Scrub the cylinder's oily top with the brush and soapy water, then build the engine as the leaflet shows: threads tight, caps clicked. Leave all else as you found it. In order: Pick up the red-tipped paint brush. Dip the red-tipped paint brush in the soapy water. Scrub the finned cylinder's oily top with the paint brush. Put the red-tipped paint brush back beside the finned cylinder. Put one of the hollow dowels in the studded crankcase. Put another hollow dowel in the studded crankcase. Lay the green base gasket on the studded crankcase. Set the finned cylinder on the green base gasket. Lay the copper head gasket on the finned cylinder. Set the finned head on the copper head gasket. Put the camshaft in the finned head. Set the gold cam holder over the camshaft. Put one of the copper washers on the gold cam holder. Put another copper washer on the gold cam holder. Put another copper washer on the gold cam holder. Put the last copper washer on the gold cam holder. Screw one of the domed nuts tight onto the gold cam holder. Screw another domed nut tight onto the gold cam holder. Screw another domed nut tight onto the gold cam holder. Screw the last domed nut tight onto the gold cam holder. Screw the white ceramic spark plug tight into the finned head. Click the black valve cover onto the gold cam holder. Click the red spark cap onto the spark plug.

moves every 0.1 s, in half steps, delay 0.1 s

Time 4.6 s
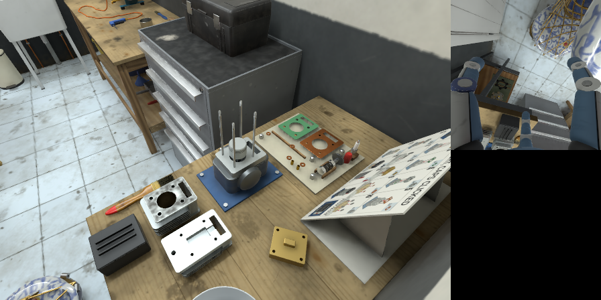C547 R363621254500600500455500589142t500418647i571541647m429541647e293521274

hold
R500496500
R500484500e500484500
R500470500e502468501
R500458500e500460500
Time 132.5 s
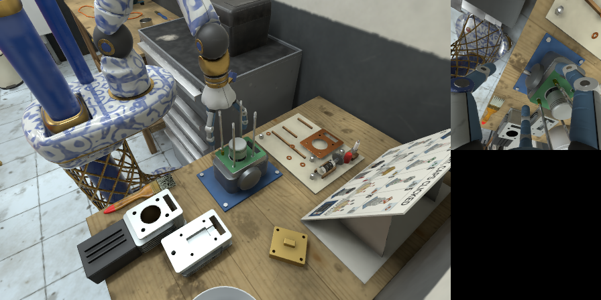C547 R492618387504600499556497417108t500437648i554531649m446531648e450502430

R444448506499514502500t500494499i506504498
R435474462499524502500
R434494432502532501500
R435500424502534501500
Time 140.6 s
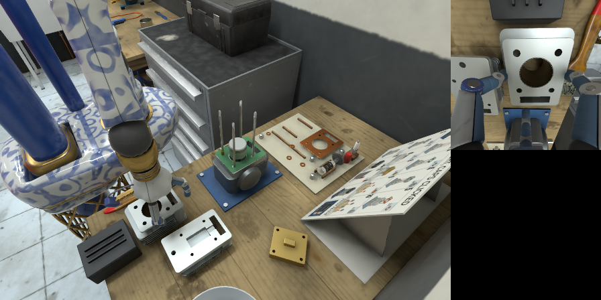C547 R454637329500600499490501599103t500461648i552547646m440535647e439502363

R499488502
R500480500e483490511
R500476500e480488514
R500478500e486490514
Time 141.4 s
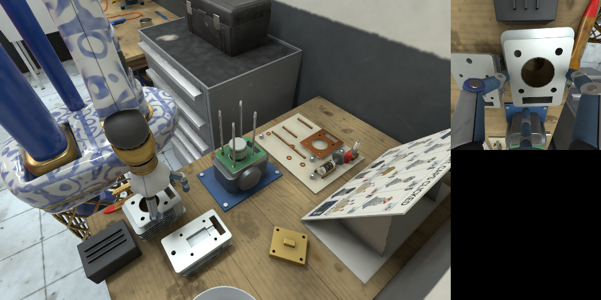C547 R454632329500600500490500599103t500463648i554548645m440535647e434500366

hold
R500490500
R500484500
R500482500
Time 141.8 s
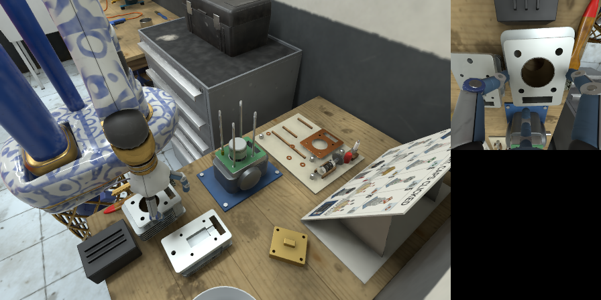C547 R454631329500600500490500599103t500463648i554548645m440535647e434500367

R499484502
R500484500
R500484500
R500484500
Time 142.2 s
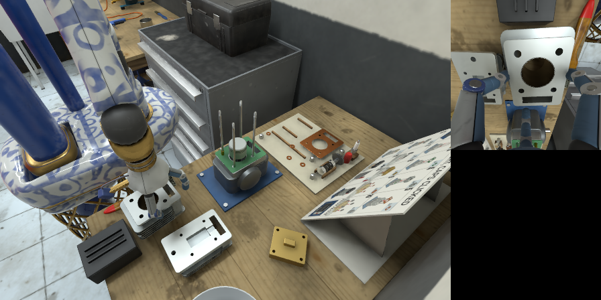C547 R455629329500600500490500599103t500463648i554548645m440535647e433499369

R499484502
R500484500
R500482500
R502470501
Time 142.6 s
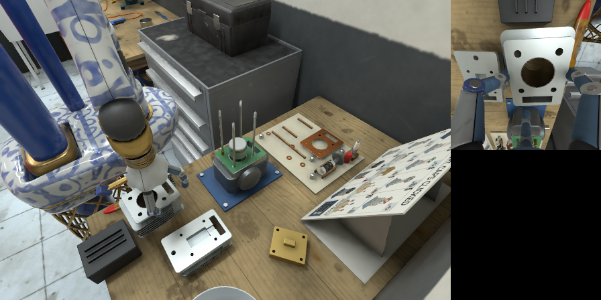C547 R455626329500600500490500599103t500463648i554548645m440535647e432497371

R501458503
R501448503
R502442501
R506436502
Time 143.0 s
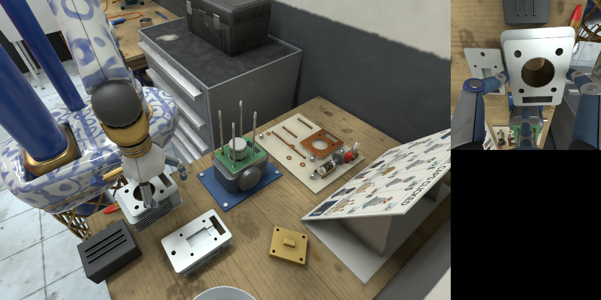C547 R455618330500600500490500599103t500464648i554549645m440535647e429495377

R507432503
R507428505
R509428505
R510428506
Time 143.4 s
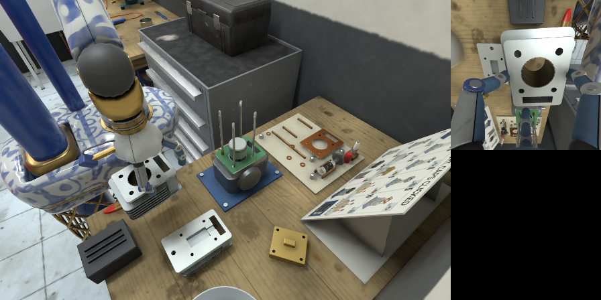C547 R456601331500600499490501599103t500464648i555549645m440535647e423492389

R512430507
R514430508
R518432509
R521432512
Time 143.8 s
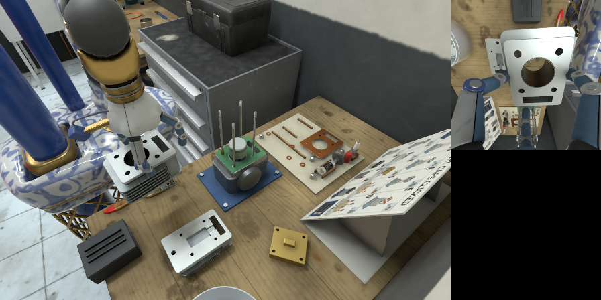C547 R459588332500600499490501599103t500464648i555549645m440535647e421492394

R523434513501502503500
R527436514
R530438518
R533440521
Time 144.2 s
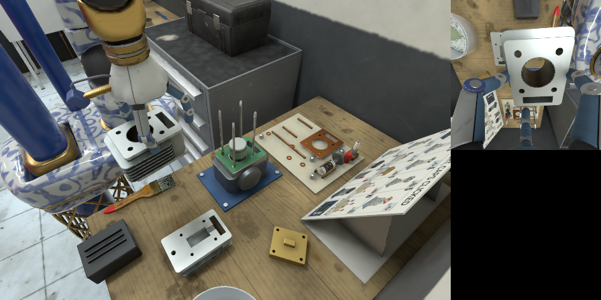C547 R464575335500600499491500600103t500464648i555549645m440535647e418491398

R536444522499500502500
R542450525
R545456528501502503500
R549462529
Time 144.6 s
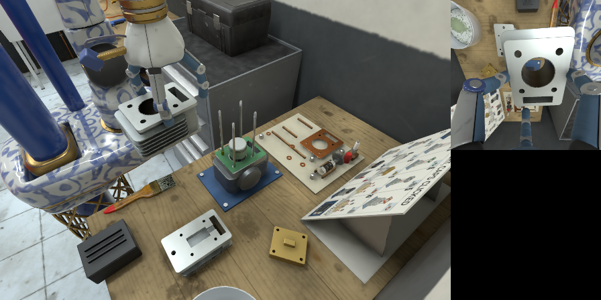C547 R473564341499600499491501600103t500464648i555549645m440535647e418491400

R552468533499502502500
R554476533499502502500
R555484536
R557492535499502502500
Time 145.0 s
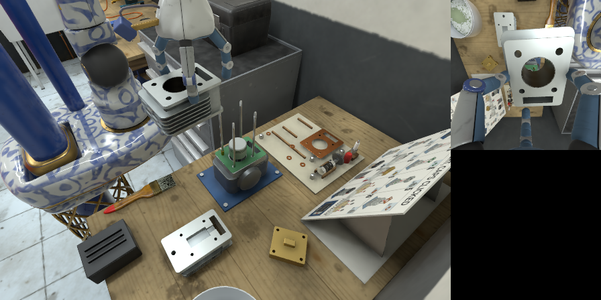C547 R484559348498600498493502600103t500464648i555549645m440535647e421492398

R557498535
R555504536501502503500
R553510535
R552514533499502502500
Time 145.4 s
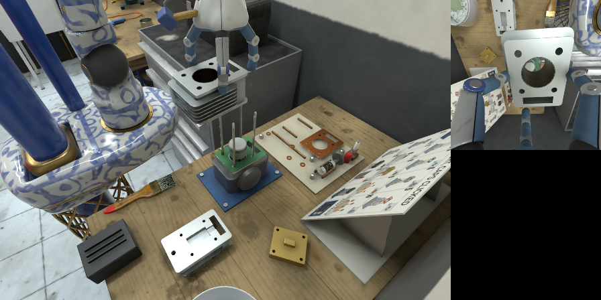C547 R497560356497600498495502600103t500464648i555549645m440535647e426492394

R546516531
R541518526
R534518522500502500500
R525516518
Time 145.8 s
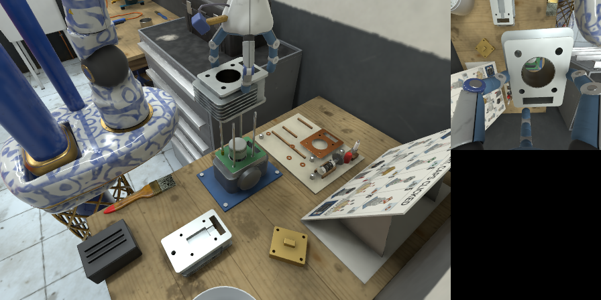C547 R507565362497600497496503600103t500464648i555549645m440535647e433493391

R518514513e512504485
R512512509
R505508504
R503502503
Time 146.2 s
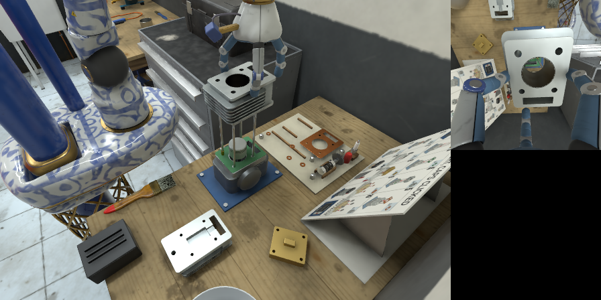C547 R511569364497600497497503600103t500464648i555549645m440535647e436494389

R499496502
hold
hold
hold
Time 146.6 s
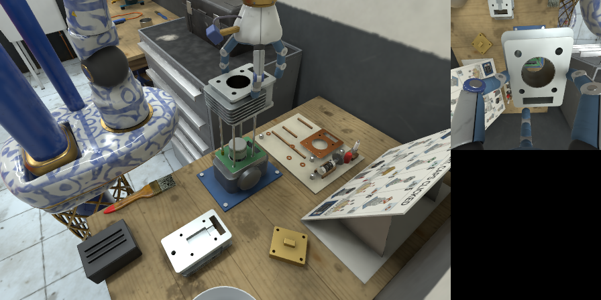C547 R511570365497600497496503600103t500464648i555549645m440535647e436494388

hold
hold
R498492499
hold
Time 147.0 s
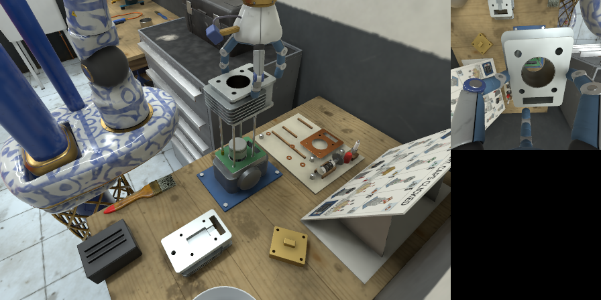C547 R511570365497600497496503600103t500464648i555549645m440535647e436494388

hold
hold
R496502500
R491510501499502502500
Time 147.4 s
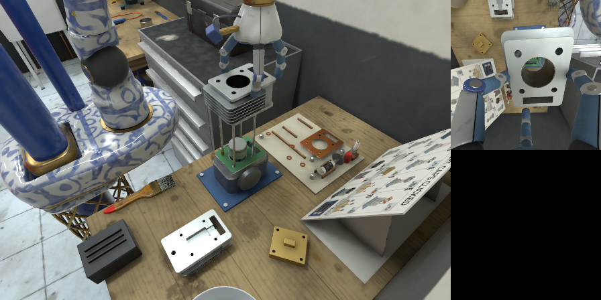C547 R511570365497600497496503600103t500464648i555549645m440535647e436494388

R494512500
R497514501
R500520500
R500530500500500504500
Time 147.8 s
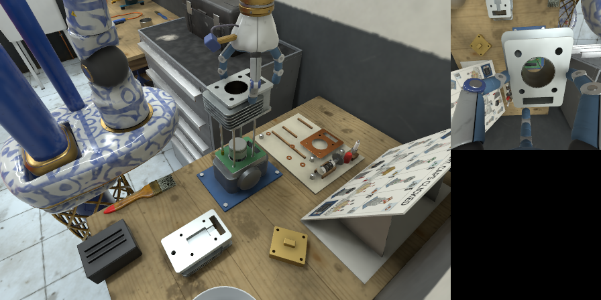C547 R510574365497600497497503600103t500464648i555549645m440535647e436494389

R497540501
R500550500499500502500
R500556500
R497558501
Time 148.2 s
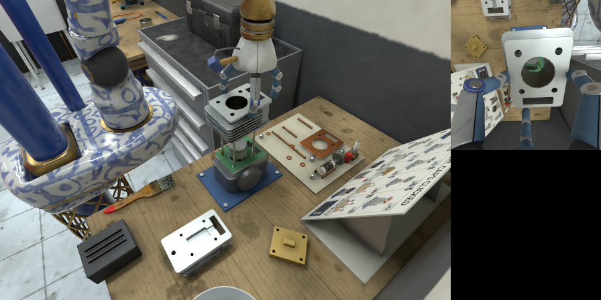C547 R511587364496600496497503600103t500464648i555549645m440535647e440495386

R497552501
R497544501
R499532502
R499524502
